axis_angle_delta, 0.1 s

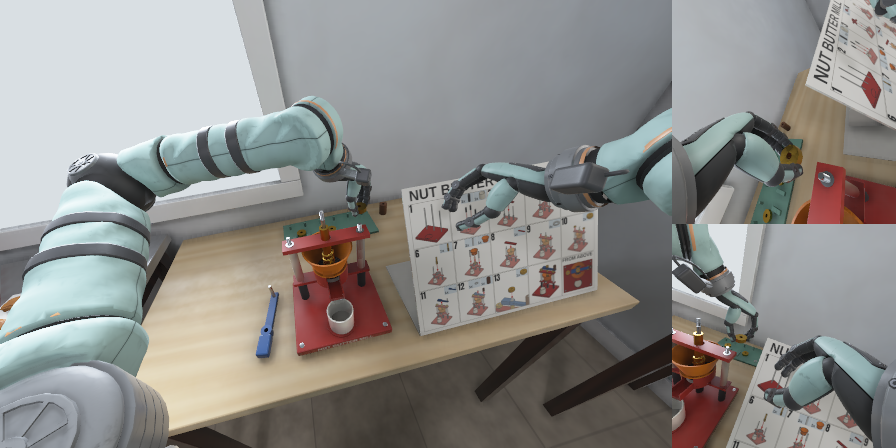R 490 23 1109, -11 49 -86, 85 49 18, 26, tips 13 20 105, 20 59 105, 6 59 105. L 521 197 1061, 2 -5 -100, -100 4 -2, 21, tips 13 -21 104, 18 -55 106, 4 -54 105. Base. Head 28 29. Camera 174 43 1324, 66 41 -63, 46 -88 -9

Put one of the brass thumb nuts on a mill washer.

right position: 0.0 0.0 0.0; gripper: 2.6; thumb: 0.0 0.0 0.0; middle: 0.0 -0.1 0.0
left position: -3.1 -1.3 1.6; rotation: -0.16 0.31 0.94 1.6; gripper: 0.6; thumb: 0.2 -2.1 -0.7; index: -0.1 1.5 -0.5; middle: 0.0 0.6 -0.2
base: 0.0 0.0 0.0
head: -0.1 0.0
